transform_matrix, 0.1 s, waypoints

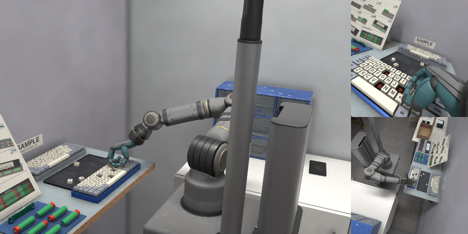R 430 -89 35, -6 50 -87, 100 6 -4, 0, tips 15 32 91, 16 43 92, 5 36 62. Base. Camera -237 980 635, 36 -88 -31, -92 -39 4
matrix: -0.036 0.997 -0.062 0.430 0.866 0.062 0.496 -0.089 0.499 -0.036 -0.866 0.035; gripper: 0.000; thumb: 0.015 0.032 0.091; index: 0.016 0.043 0.092; middle: 0.005 0.036 0.062
base: 0.000 0.000 0.000

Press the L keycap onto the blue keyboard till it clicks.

matrix: -0.036 0.997 -0.062 0.430 0.865 0.062 0.497 -0.089 0.500 -0.035 -0.866 0.031; gripper: 0.001; thumb: 0.015 0.037 0.091; index: 0.016 0.042 0.092; middle: 0.005 0.037 0.062
